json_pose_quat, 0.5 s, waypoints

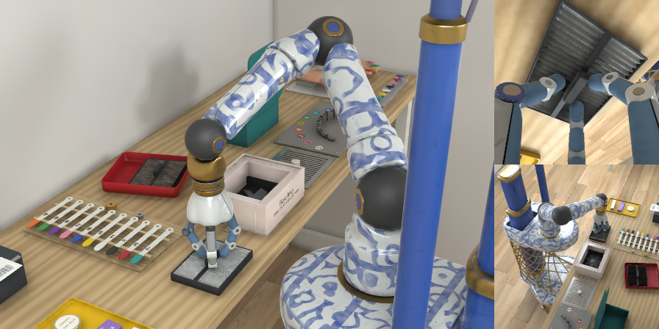R 351 138 36, 0 -1 -100, -99 -16 0, 32, tips 0 -23 146, 21 12 146, -21 12 146. Base. Camera -359 961 815, 53 -70 -47, -80 -59 -2
{"arm": {"position": [0.351, 0.138, 0.036], "rotation": [0.004, 0.761, -0.649, 0.001], "gripper": 0.032, "thumb": [0.000, -0.023, 0.146], "index": [0.021, 0.012, 0.146], "middle": [-0.021, 0.012, 0.146]}, "base": [0.000, 0.000, 0.000]}

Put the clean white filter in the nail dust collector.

{"arm": {"position": [0.351, 0.138, 0.033], "rotation": [0.003, 0.761, -0.649, 0.002], "gripper": 0.016, "thumb": [0.000, -0.014, 0.146], "index": [0.014, 0.008, 0.147], "middle": [-0.014, 0.008, 0.146]}, "base": [0.001, 0.000, 0.000]}
